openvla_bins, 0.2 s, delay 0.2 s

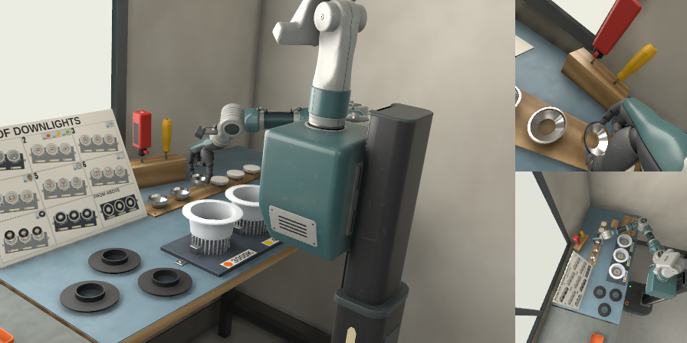R -172 13 1772, -9 94 33, -71 -29 64, 33, tips 15 13 124, 15 79 125, 6 44 65, -10 41 58, -21 41 52. Base. Camera 664, 9 -94 -33

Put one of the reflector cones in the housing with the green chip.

163 122 112 130 111 123 49 128 128 128 128 128 128 128 129 127 127 129 127 128 128 128 128 128 128
